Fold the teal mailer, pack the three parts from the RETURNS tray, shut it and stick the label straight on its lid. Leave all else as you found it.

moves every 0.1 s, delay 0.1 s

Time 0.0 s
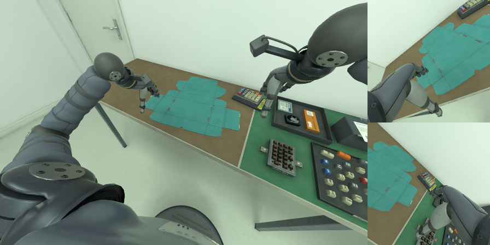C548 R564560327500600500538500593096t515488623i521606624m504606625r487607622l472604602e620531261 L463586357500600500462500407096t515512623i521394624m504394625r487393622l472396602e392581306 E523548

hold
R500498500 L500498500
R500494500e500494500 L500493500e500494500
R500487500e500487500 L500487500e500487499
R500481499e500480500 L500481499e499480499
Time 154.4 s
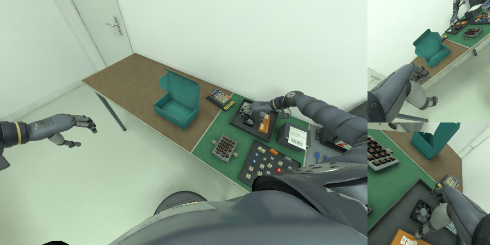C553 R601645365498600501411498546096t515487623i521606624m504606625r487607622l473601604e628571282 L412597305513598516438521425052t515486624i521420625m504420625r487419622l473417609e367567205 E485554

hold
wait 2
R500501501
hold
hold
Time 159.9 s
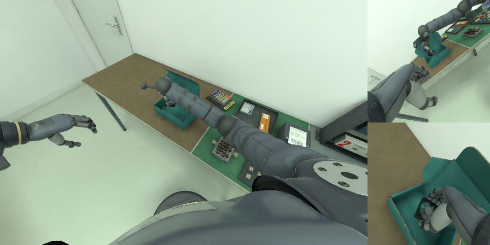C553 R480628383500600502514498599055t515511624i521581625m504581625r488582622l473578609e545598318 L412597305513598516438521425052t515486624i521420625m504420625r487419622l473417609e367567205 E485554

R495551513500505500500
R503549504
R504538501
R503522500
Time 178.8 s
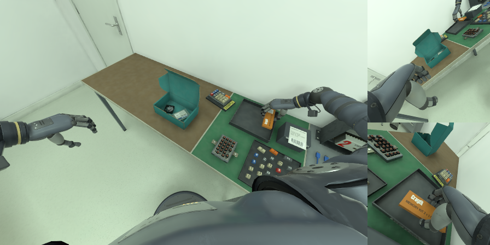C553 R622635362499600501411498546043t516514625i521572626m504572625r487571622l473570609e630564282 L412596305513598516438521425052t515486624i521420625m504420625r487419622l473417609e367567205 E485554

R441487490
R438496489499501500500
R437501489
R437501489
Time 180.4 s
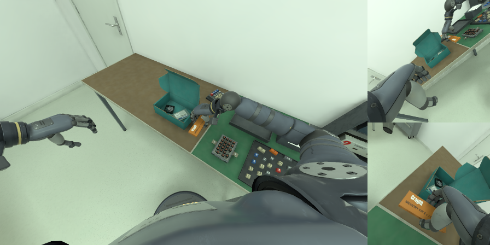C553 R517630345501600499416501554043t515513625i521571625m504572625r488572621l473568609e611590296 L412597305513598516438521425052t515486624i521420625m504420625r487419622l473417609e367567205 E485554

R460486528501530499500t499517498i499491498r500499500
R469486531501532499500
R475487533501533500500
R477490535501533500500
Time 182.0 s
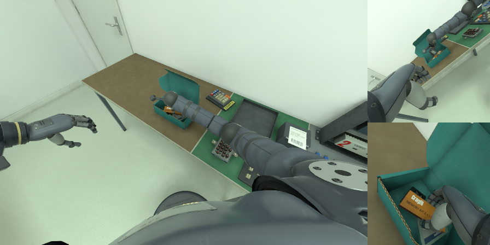C553 R487647384500600502516498599043t514514625i521571625m504572626r488572622l473568609e550605313 L412597305513598516438521425052t515486624i521420625m504420625r487419622l473417609e367567205 E485554

Rt501512499i500493499m500497499 L499500499500500499500
Rt500504500i500498500m500499500r500499500 L489500496499498495500
R501498500t500499500i500501500m500501500r500501500l500501500 L478500491498496490500
R500478499500501500500t500498500i500502500m500502500r500503500l500503500 L472500488498495488500e512526483
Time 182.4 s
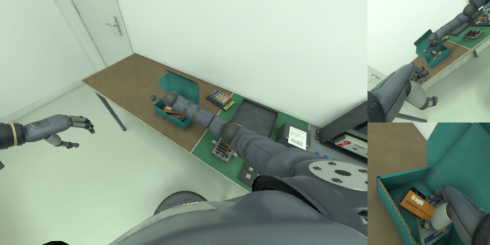C553 R486647384500600502516498599044t514513625i521572626m504572626r488572622l473568609e550605313 L409597303517597516440523423052t515486624i521420625m504420625r487419622l473417609e367569204 E485554

R498455497500499500500t500497500i500503500m500504500r500504500l500504500 L471499487498495487500
R494443490501493500500t500496500i500504500m500505500r500505500l500505500 L472499488498496487500
R492446483501486499500t500494500i500511500m500511500r500511500l500517500 L473499488498496487500
R490453477501478498500t500498500e512487510 L473500488498496488500
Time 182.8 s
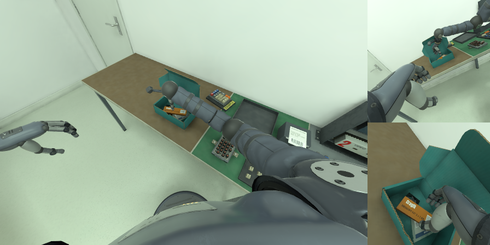C553 R485629381500600503510497600053t514509625i521576626m504577626r488577622l473573610e551602316 L398596298535592515451532419052t515486624i521420625m504420625r487419622l473417609e373580198 E485554

R488459474501473497500 L473500487498495488500
R489463473501471497500 L473500487497495488500
R491462473501470498500 L473500488497496488500
R496460476500470498500t501501500 L472500489498496487500
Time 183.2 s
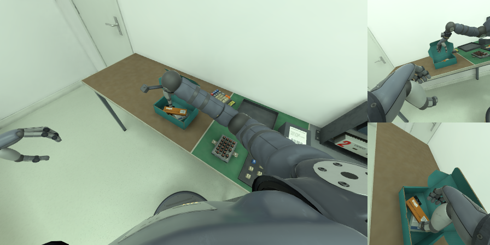C553 R481612370503600506471496596062t514508625i521585626m504585626r488585622l473587609e556597319 L386596292550585516463537415052t515486624i521420625m504420625r487419622l473417609e377586195 E485554

R503458480500470498500 L473500488498495487500
R511455484501471498500 L473500488498495488500e500499498
R518452486501471498500 L473500488498496488500
R521451488501471498500 L473500488498496488500
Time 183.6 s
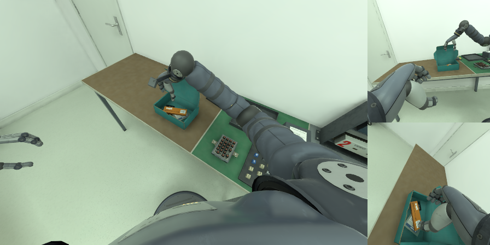C553 R483593362503600509433496574062t515508625i521585626m504585626r488586622l473587609e563590323 L375596287564574518477541412052t515486624i521420625m504420625r487419622l473417609e378587194 E485554

R522451489501470498500 L474500488498496488500
R523451489501470497500 L473500488497495487500
R523450489501471497500 L473500488497495487500
R523450489500471498500e513464509 L473501487498496488500
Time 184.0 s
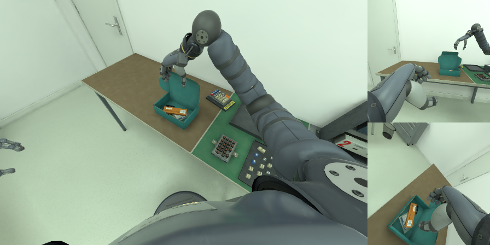C553 R492572357503599513408498539062t515508625i521585626m504585626r488586622l473587609e570580327 L364595282576562520491541409052t515486624i521420625m504420625r487419622l473417609e377587196 E485554

R522454490500473498500e514461508 L475501488498496489500
R515470495500483499500e507474505 L485500493499497493500
Re501491502
R500499500499499500500 L500500500
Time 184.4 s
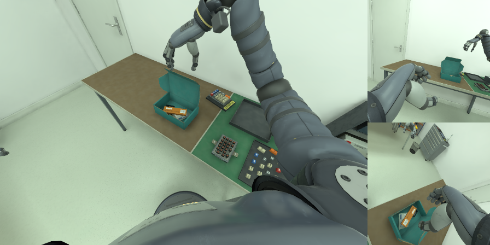C553 R499557353501599514400500508062t515508625i521585626m504585626r488586622l473587609e574566330 L356595278583551524501541409052t515486624i521420625m504420625r487419622l473417609e376586198 E485554

hold
B499500501
B492500508
B479500520
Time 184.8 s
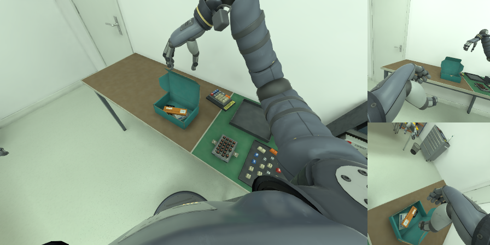C553 R499557353501599514400500508062t515508625i521585626m504585626r488586622l473587609e574566330 L356595278582552523501540409052t515486624i521420625m504420625r487419622l473417609e376586198 E485554

B464499535
R500497493 L500498493 B452498548
B444497556
R500498496 L500499496 B441497558
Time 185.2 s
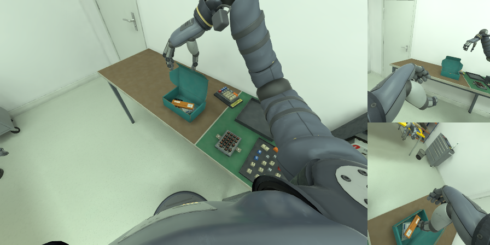C553 R499557353501599513400500508062t515508625i521585626m504585626r488586622l473587609e576566331 L356595278582552523500540408052t515486624i521420625m504420625r487419622l473417609e375586203 E485554

B442497556
B447497551
B456498543
B468499530
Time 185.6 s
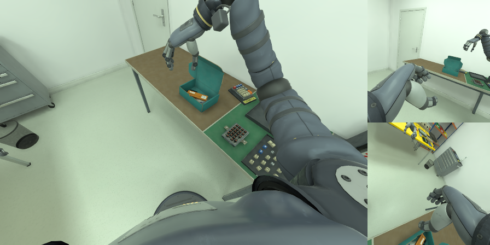C553 R499557353501599514400500508062t515508625i521585626m504585626r488586622l473587609e575566332 L356594278582552524501541409052t515486624i521420625m504420625r487419622l473417609e375586203 E485554

B483499515
R501502506 L501501506 B498500507
B511500508
B522500518
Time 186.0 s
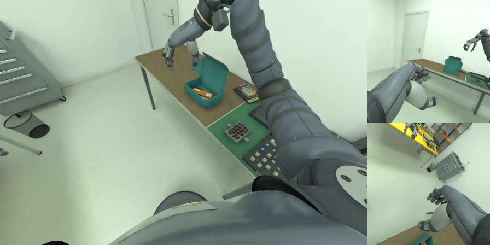C553 R499556354501599514400500508062t515508625i521585626m504585626r488586622l473587609e574566331 L356594278582552524501541409052t515486624i521420625m504420625r487419622l473417609e376587198 E485554

B533500528
L498501499 B542501537
B550502545
R498502502 B557502550
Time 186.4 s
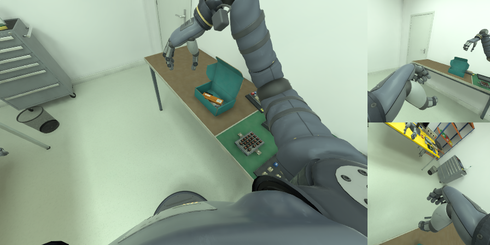C553 R499556353501599514400500508062t515508625i521585626m504585626r488586622l473587609e576566327 L356594278582552524501541409052t515486624i521420625m504420625r487419622l473417609e376586198 E485554

B563503552
L499501501 B567503555
R499500501 B569504558
B569504558
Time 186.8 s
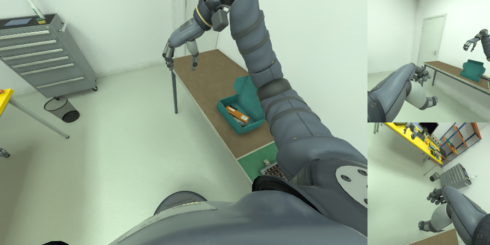C553 R499557353501599514400500508062t515508625i521585626m504585626r488586622l473587609e577566325 L356594278582552523501540409052t515486624i521420625m504420625r487419622l473417609e376586197 E485554

B567504557
B564503552
B559503548
B553502543
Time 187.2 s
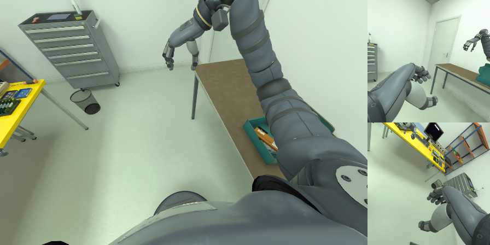C553 R499557353501599513400500508062t515508625i521585626m504585626r488586622l473587609e577566326 L356595278582552523501540409052t515486624i521420625m504420625r487419622l473417609e377586196 E485554

B545502537
B536501529
L501499498 B526501521
B515501511
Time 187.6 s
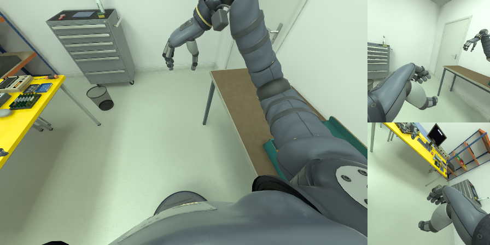C553 R499557353501599513400500508062t515508625i521585626m504585626r488586622l473587609e575566328 L356595278582552523501540408052t515486624i521420625m504420625r487419622l473417609e377586197 E485554

R503499497 L502498499
B500501496
B500501490
B501501483
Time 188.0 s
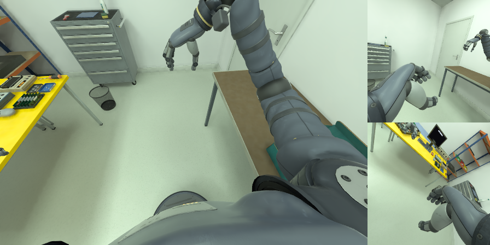C553 R499557353501599514400500508062t515508625i521585626m504585626r488586622l473587609e574566331 L356595278582552523501541409052t515486624i521420625m504420625r487419622l473417609e376586198 E485554

B502501477
R501501502 L501501502 B502501472
B503501467
R502499499 L501499500 B503500461
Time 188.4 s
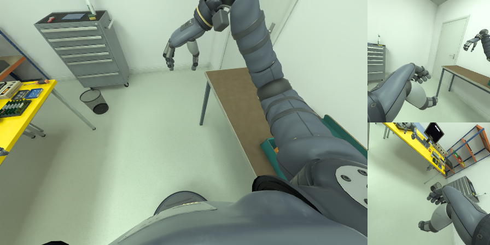C553 R499557353501599514400500508062t515508625i521585626m504585626r488586622l473587609e574566330 L356595278582552523501540409052t515486624i521420625m504420625r487419622l473417609e377586198 E485554

B504500455
B504500450
L501500501 B505500446
B505500442
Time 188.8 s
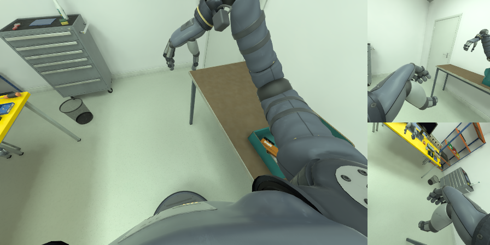C553 R500557353501599514400500508062t515508625i521585626m504585626r488586622l473587609e572566331 L356595279582552523501540409052t515486624i521420625m504420625r487419622l473417609e377586195 E485554

B505500437
B506500433
R501500500 B506500429
L500500501 B507500425
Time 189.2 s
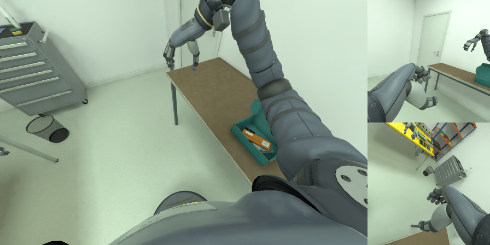C553 R500557353501599514400500508062t515508625i521585626m504585626r488586622l473587609e574566330 L356595279582552523501541409052t515486624i521420625m504420625r487419622l473417609e376587198 E485554

R501500500 B507500422
L501499501500501500500 B507500419
B507500416
B507500414
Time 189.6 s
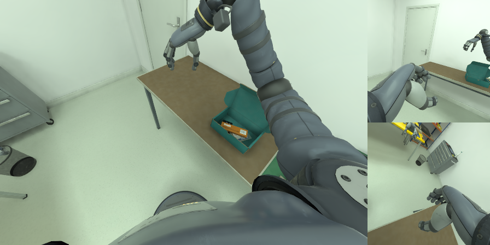C553 R500557353501599514400500508062t515508625i521585626m504585626r488586622l473587609e571566332 L356595279583552523500540409052t515486624i521420625m504420625r487419622l473417609e377586194 E485554

R501500500 B508500413
B508500412
B508500411
B507500410
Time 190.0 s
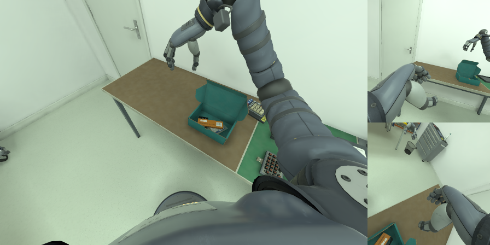C553 R500557353501599514400500508062t515508625i521585626m504585626r488586622l473587609e575566330 L356595279583552523500540409052t515486624i521420625m504420625r487419622l473417609e376586199 E485554

B508500409
R501499499 B508500410
B508500411
B508500412
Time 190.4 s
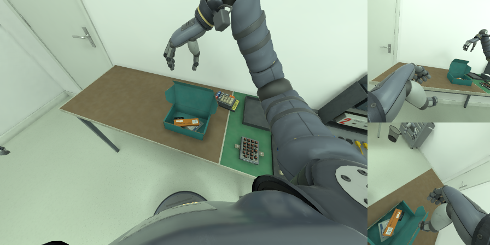C553 R500557353501599514400500508062t515508625i521585626m504585626r488586622l473587609e571566332 L356595279583552522500540409052t515486624i521420625m504420625r487419622l473417609e377586194 E485554

B508500414
B507500416
B507500418
B507500421
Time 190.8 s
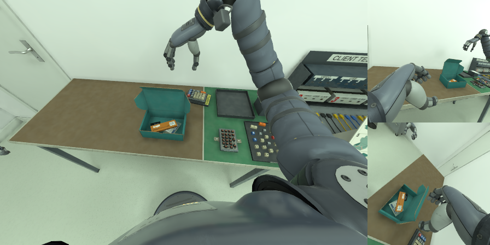C553 R500557353501599513400500508062t515508625i521585626m504585626r488586622l473587609e571566332 L356595279583552522500540408052t515486624i521420625m504420625r487419622l473417609e377586194 E485554

B507500424
B506500428
L500500499 B506500432
B506500437
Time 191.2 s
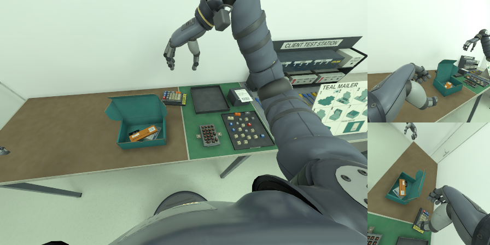C553 R500557353501599513400500508062t515508625i521585626m504585626r488586622l473587609e572566331 L356595279583552522500540408052t515486624i521420625m504420625r487419622l473417609e377586195 E485554

B506500441
R499500500 B505500446
B505501451
L500500499 B504501456
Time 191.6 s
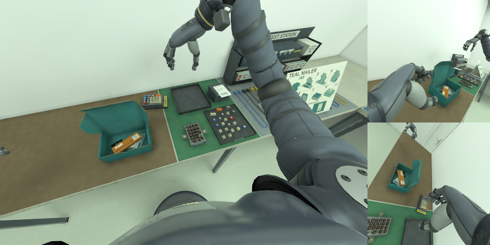C553 R500557353501599513400500508062t515508625i521585626m504585626r488586622l473587609e573566331 L356595279583552522500540408052t515486624i521420625m504420625r487419622l473417609e376586196 E485554

L500500499500499500500 B504501461
L500500499 B503501467
L500499499 B503501474
R499500499 B502501480
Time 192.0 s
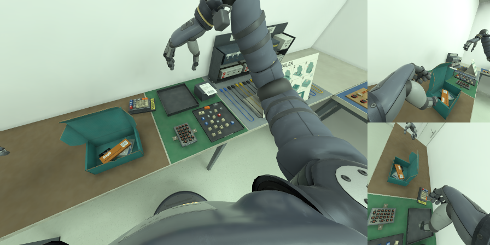C553 R500557353501599514400500508062t515508625i521585626m504585626r488586622l473587609e573566331 L356595279583552523500540408052t515486624i521420625m504420625r487419622l473417609e376587197 E485554

L499500499 B501501486
L499500498 B501501491
hold
R499500500
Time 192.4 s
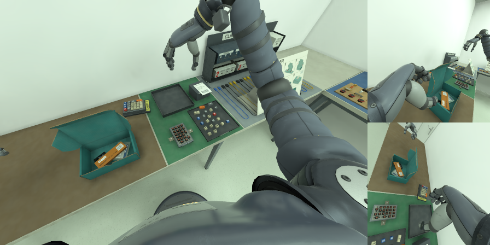C553 R499557353501599514400500508062t515508625i521585626m504585626r488586622l473587609e574566330 L356594278582552523500540408052t515486624i521420625m504420625r487419622l473417609e376586198 E485554

hold
hold
hold
R485516502492503507500t500504500i500496500m500495500r500495500l500496500 L499504509 B500500500
